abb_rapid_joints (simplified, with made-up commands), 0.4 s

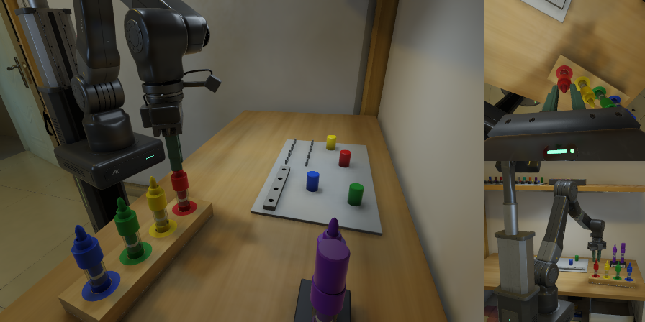R joints 6 36 85 0 60 -53, 547 -117 150, -1 0 -100, 73 -69 0, 23. Torso joints 404. Base. Camera 934 -409 370, -55 71 -44, 81 59 -5
MoveAbsJ [6.0,35.9,84.7,0.0,59.6,-52.5], v10, fine, tool0;
g_MoveTo 22.6;
Set_torso [403.5];
Set_base [0.0,0.0,0.0];

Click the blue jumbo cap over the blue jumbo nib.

MoveAbsJ [2.7,35.2,80.5,0.0,64.6,-49.3], v150, fine, tool0;
g_MoveTo 46.6;
Set_base [0.1,0.0,0.0];
